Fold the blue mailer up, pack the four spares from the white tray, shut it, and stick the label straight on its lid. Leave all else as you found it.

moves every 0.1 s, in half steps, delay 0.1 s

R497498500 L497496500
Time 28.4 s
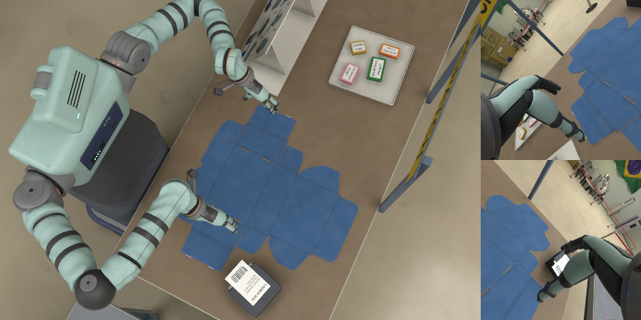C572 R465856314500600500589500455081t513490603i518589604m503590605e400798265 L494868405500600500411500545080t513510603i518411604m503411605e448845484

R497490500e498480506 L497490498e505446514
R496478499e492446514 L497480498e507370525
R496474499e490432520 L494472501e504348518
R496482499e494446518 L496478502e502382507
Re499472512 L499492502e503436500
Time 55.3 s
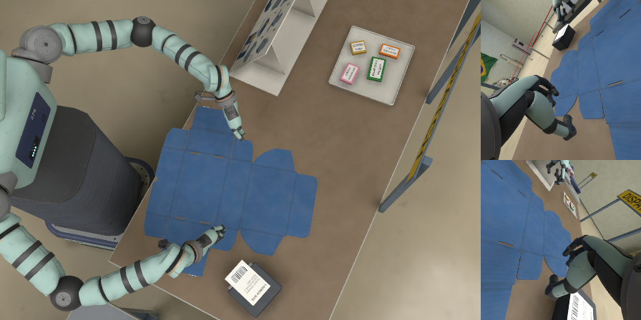C572 R458885303517599497571490570028t513511591i513568591m505537562e366843265 L476885391516599496462510592028t513489591i513432591m505463563e405848460

R510536500 L508536496
R523574499 L519576494
R527590500 L525590493
R524586500 L524582495
R512560501 L512558497
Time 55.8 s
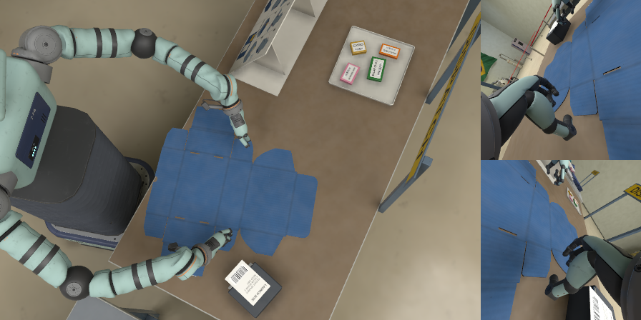C572 R464904303516599498571490570028t513511591i513568591m505537562e371851275 L482904390516599496462510592028t513489591i513432591m505463563e405854450

R500532500 L501532498
R496520502 L496520499
R496520502 L496518499
R499522502 L497520498
R499520502 L497520500
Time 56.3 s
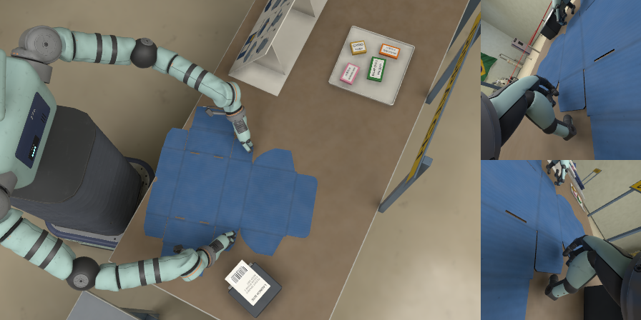C572 R465912303517599497571490570028t513511591i513568591m505537562e372855280 L482912389516599496462510592028t513489591i513432591m505463563e404857446

R497510500t499500500 L497510500
hold
hold
Rt500498500 Lt502502500
hold
R500502507501500498500t501497500 L499504492t502502501
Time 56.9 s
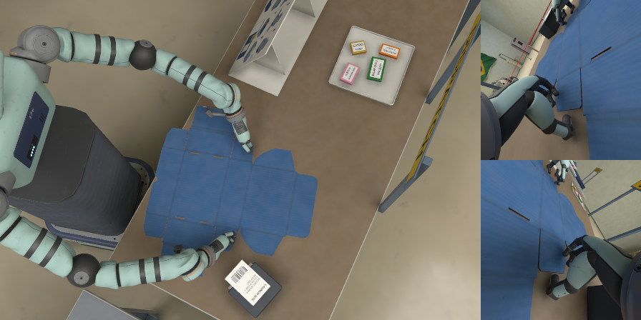C572 R464912303516599497571490570027t512512590i513568591m505537562e372855281 L482912390517599497462510592027t512488590i513432591m505463563e404857445

R501498513 L495500484t502503501
R501498516 L494500481
R499498514t503499500 L495500484
Lt504500500
R498498506 L495500494
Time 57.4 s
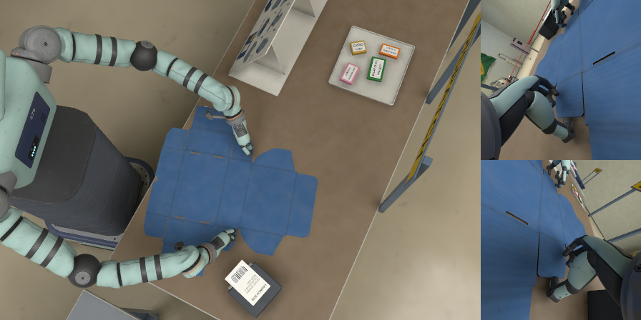C572 R465912306517599497571490570030t511509591i513568591m505537562e372855280 L481912387516599497462509592031t511491591i513432591m505463563e404857444

R498496506t504501500 L496498495t505498499
R498492506 L496494495
R498486506t505502499 L495486494t506497499
R497478508 L494478491
R497470510 L494470488
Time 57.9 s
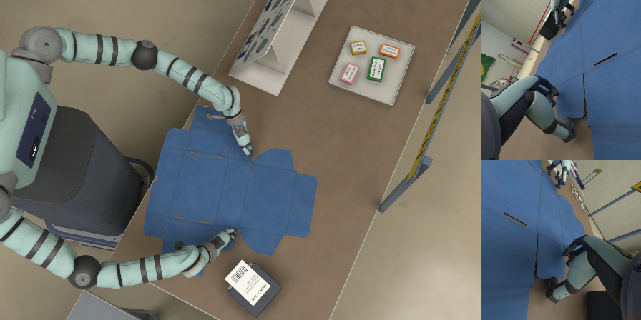C572 R465910306517599497571490570031t511508591i513568591m505537562e372854279 L481910387516599497462510592031t512492592i513432591m505463563e404857446

R498464516t505504498 L493466485497500498500t505496498
R501460523506500495500 L493460480492500497500t505495498
R502458528511500488500 L490458473486500495500
R503460537517498483500t507505498 L489460465479502492500t506494497
R505466544523496479500t507505498 L489466457471504489500
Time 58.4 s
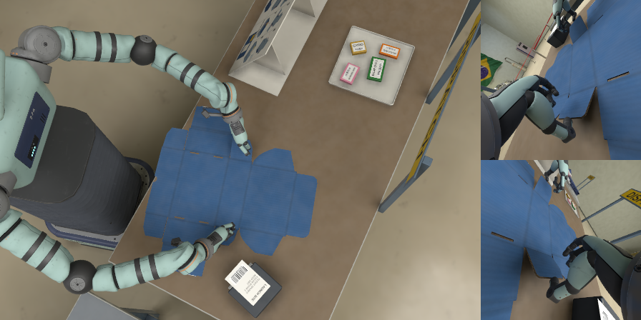C572 R465899310525597504569480570029t512510591i513568591m505537562e370853276 L480899382521597487464520591029t512489591i513432591m505463563e404856449

R506474546524496478500 L489474455468504486500
R507484548525496476500 L490484453468504486500
R506482546521498478500t502500499 L489482455472502487500
R502488548517498483500t501499499 L483488453478502489500t500502500
R502502551511498488500t500498500 L483502453486502495500
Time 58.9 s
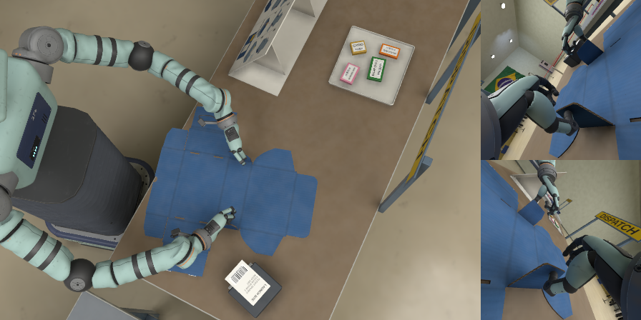C572 R468894323542588523560454566026t517514589i513568591m505537562e367861280 L478895369530588463471546584025t517485589i513432591m505463563e399864446

R503518550t499497500 L487516453t499503500
R505530541t498497500 L489530460t498503500
R505536531t497497500 L492536470t497503500
R503538522t497497500 L494538478t497503500
R499530514t497498500 L495530486
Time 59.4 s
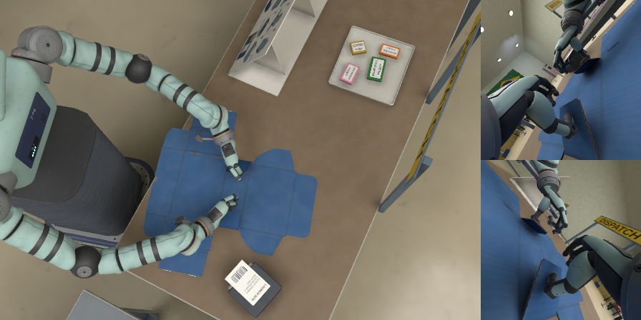C572 R470903333544587525559452565028t515511590i513568591m505537562e369865289 L475903359530587460471548583028t514489590i513432591m505463563e397867437

R496492502t498498500 L497494500t498502500
R494454488e504478468 L499454514
R492434474e500470453 L500434527
R490430466 L504430535
R490426466t500501500 L506428536t500499500
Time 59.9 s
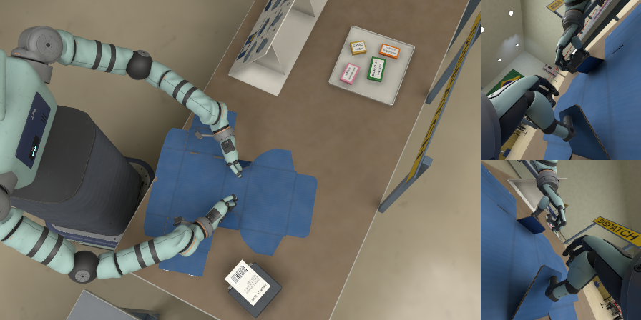C572 R469893329544587524559452565030t513510591i513568591m505537562e368861281 L476893363530587461471548583030t512490591i513432591m505463563e399864444

R491430469 L504430532t501499500
R494456481 L500456520
R496484495 L498482506
hold
hold
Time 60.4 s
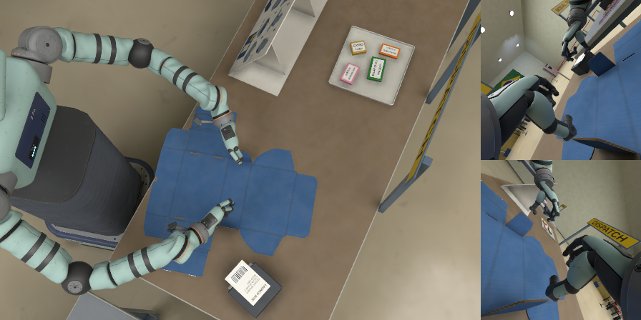C572 R468884325544587525559452565029t512511591i513568591m505537562e367857276 L477884368530587461471548583029t513489591i513432591m505463563e401861449

hold
hold
R490498510495496506500t500498501i499503501 L453502503510490507500
R485498521490490510500 L406506506518480516500
R481496526489488512500t500494505i499507506 L390506509519478519500
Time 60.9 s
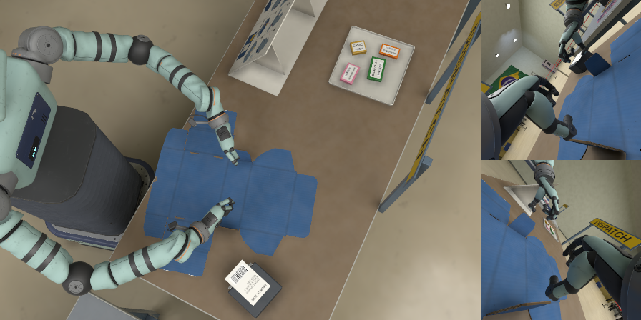C572 R467884327539589523558457569031t512509591i513570592m505537562e369855276 L467885369528591469462540583029t513489591i513432591m505463563e398861456

R481498526488488513500t500496503i500503503 L391506507519478519500
R482500524488488513500t500493507i500507508 L393512504519476519500
R482500524489488515500t500496504i500502503 L395518498516478519500e468536496
R482498524489488515500t500495507i500506508 L397526492511480515500
R482498524488488513500i500501503 L399534486508482513500
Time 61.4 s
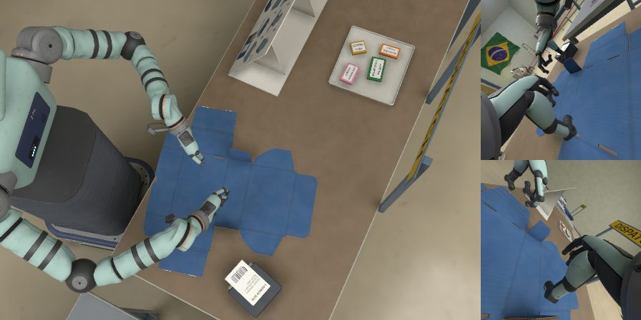C572 R462885333525595517554472579043t512501599i512578601m505537562e373850277 L438890370517598487440521578029t513489591i513432591m505463563e388870459

R482498524489488512500t501495505i501506504 L400538481505482514500
R482498524491488513500i501502502 L402538478505484511500
R482500524489488515500t501494501i501506501 L407540479503484510500
R483500527488488513500t500493499i500506499 L417544481501486508500
R484504525489490512500 L442550485502490507500
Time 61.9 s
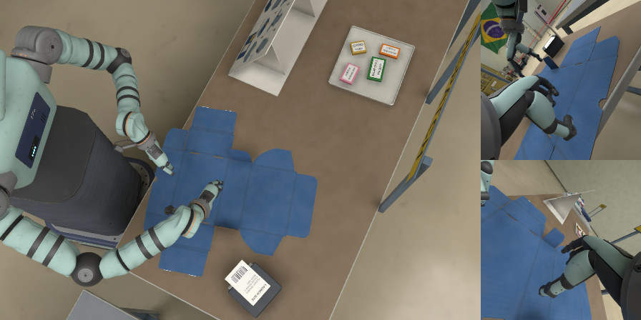C572 R457886340511599508547487587055t513494604i513586604m505537562e379845282 L413902365509599492427512567029t513489591i513432591m505463563e373883452

R482510524491490513500 L468552486
R482524524491488513500i500501500 L486540492
R485542521489490512500 L496522499500500500500
R489570515492494507500 L499514502
R495586506 L497512500
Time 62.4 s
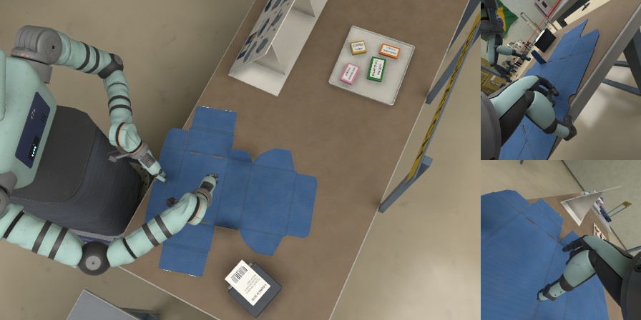C572 R453897345500600500540500592060t513490603i513589604m505537562e382847290 L408912363508599493426510566029t513489591i513432591m505463563e368886451

R496570502
R497544500 L500500500
R498532499 Li500500501
R497526500
R498518499
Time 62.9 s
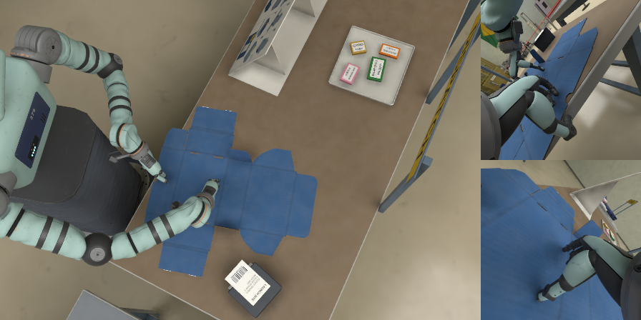C572 R453909346500600500540500592061t513489603i513589604m505537562e381852295 L408912363508599493426511566029t513489591i513432591m505463563e368886452

Rt500501501
Ri501500500 Li500501501
hold
Rt500502500
hold
